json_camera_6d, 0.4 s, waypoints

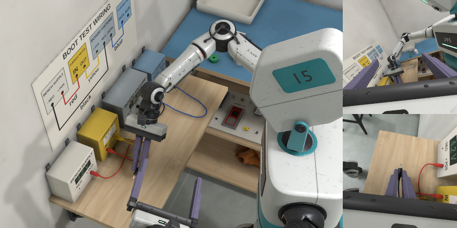R -109 175 1653, -20 93 31, -92 -29 28, 11. L -1 147 1231, 17 -70 70, 94 34 11, 128. Camera 1427, -1 -66 -75
{"right": {"position": [-0.109, 0.175, 1.653], "rotation": [-0.348, 0.227, -0.910, -0.916, -0.289, 0.278], "gripper": 0.011}, "left": {"position": [-0.001, 0.147, 1.231], "rotation": [0.309, -0.632, -0.711, 0.935, 0.339, 0.105], "gripper": 0.128}}

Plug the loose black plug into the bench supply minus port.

{"right": {"position": [-0.150, 0.190, 1.629], "rotation": [-0.639, 0.067, -0.766, -0.660, -0.560, 0.501], "gripper": 0.000}, "left": {"position": [0.000, 0.147, 1.231], "rotation": [0.309, -0.632, -0.711, 0.935, 0.338, 0.106], "gripper": 0.128}}
